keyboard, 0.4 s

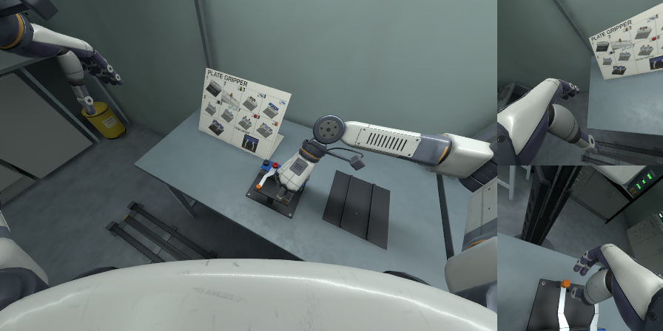R 132 481 233, 0 100 0, -73 0 -68, 26, tips 15 26 124, 24 67 125, 7 67 125, -10 40 64, -22 39 59. L -331 214 354, 0 100 0, -1 0 -100, 96, tips 15 12 123, 21 -106 124, 4 -106 125, -13 -107 122, -28 -104 102. Camera 627, 0 82 58, 100 0 0

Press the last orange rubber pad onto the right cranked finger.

R> d1 r37 q23 x1 ring 0 0 1
